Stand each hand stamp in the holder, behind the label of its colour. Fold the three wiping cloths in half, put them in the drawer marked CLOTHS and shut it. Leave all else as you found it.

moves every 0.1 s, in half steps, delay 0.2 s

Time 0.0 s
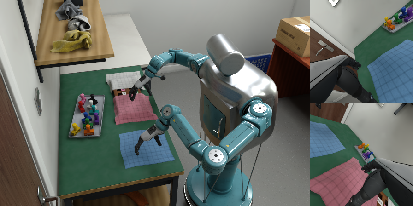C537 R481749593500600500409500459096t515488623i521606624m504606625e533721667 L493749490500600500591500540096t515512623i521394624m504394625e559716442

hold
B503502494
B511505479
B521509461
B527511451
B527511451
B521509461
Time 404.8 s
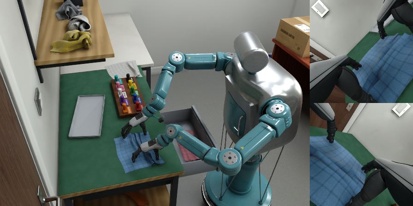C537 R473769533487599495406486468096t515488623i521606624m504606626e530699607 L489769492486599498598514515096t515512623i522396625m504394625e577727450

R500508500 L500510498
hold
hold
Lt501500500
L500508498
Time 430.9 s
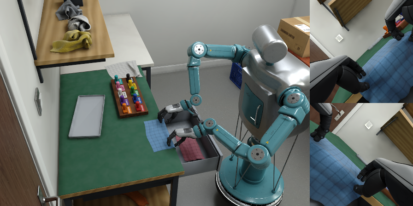C537 R514774566452587491414451483020t516531624i521564626m504567625e559688621 L525773521451587494586549510021t515471625i522436626m504434626e617742470

Rt500503500 Lt501494498i499507499m500505499
Rt500503500i500499500 Lt501490497i499509498m500507498
Rt500503500 Lt501487496i499510497
Rt500504500i500499500
Rt500504500 Lt501490497i500508498
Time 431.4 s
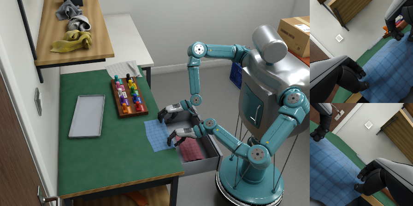C537 R514774567452588491414452483018t515534624i521566626m504568625e559688621 L525773521451587494586549510017t515468625i521438626m504435626e617742470

Rt500505500 Lt501493498i500506498
Rt500502500
Rt500505498i500495499m500499500
Rt501509497i500492498m500497500 Lm501504499
Rt501512496i499490497m500496499 Li500505499
hold
Re502498494 Lt500492498
R498504500498500500500i500492498 L500506500500498498500t500491498i499506499
Lt500490497i499507498m500504498
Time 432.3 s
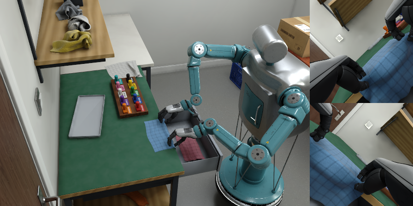C537 R514774566452588491414452483015t515535625i521564625m504566625e559688621 L525773521451587494586549510016t516468624i522439625m504436626e617742470

R498504500 Lt501489497
Li500508497m500504498
Lt501493498i500506498m500502499
Lm500502500
L500506500
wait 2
Lt501492498i499507498
R500502500 L500506500t501490497m500503499
L502506500t501489497i499508498
Li500508498
hold
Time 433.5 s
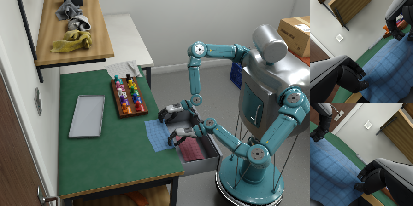C537 R514774567452587490414451484013t515536624i521563625m504565624e559688620 L525773521451587494586549511014t515467624i521439625m504437625e617742470

R500502500 L502504500t501495498i500506498m500502499
hold
R500500500 L502504500t500495498
Lt500494499i500507498m500502500e496494496
R500500500500498500500 L502502500t501493499m500503500
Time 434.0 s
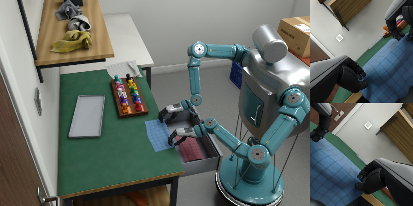C537 R515774567452587490414451484012t515537624i521563625m504565624e559687620 L525773521451587494586549511011t515465623i521439625m504438625e617742470

R500500500 L502502500t501492498i499508498
Lm500503499
R500500500 L502502500t501492498i499507498m500503499
R500500500
Lm500502499
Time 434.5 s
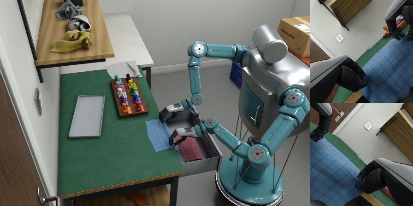C537 R515773567452587490414451483007t515540623i521560625m504564624e559687621 L526773522451587494587549511005t516462623i521443625m504440625e617741469

R500500500 L502502500t500494498i500506498
Lm500503499
R500500500e502494494 Lm500502500
R500498500 L502500500
Li500506498
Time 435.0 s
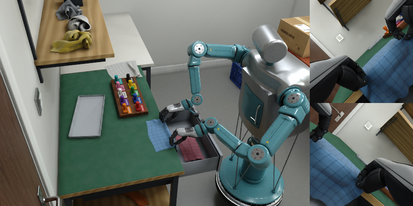C537 R515773567452587490414451483003t515543623i521558624m504564624e559687621 L526773522452587494587549511003t516460623i521443625m504441624e617741469

R502500500 Lt500494498
R502500500 L502500500m500502499
R502500500
hold
R502498500 L500500500
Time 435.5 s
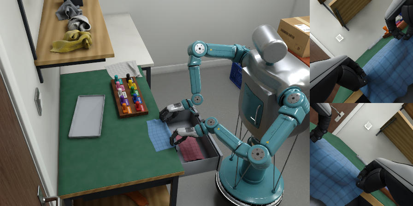C537 R516773567452587490414451483002t515544622i521558624m504564624e560686620 L527773522452587494587549511002t516460623i521444625m504442624e617741469

L502498502
hold
R502500502e499504508 L502498500
R502498502
R502498502 L502496500
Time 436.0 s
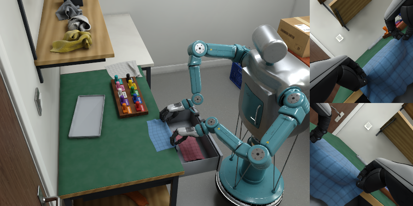C537 R516773567452587490414451483002t515544622i521558624m504564624e560686620 L527773522452587494587548511001t516460623i521445624m504442624e617741469

R502498500
R502496500 L500496500
L502496500
R500496500
R502498500e499502508 L502498500
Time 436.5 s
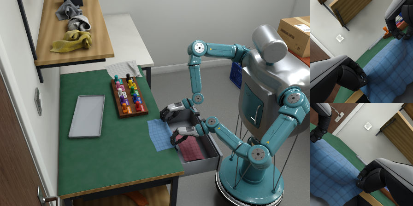C537 R517772567452587490414451483002t515544622i521558624m504564624e560686621 L528772522452587494587549511001t516459623i521445624m504442624e617741469

R502498500e499504508 L502498502
R502498502
L500498502
L500498500
R500500500
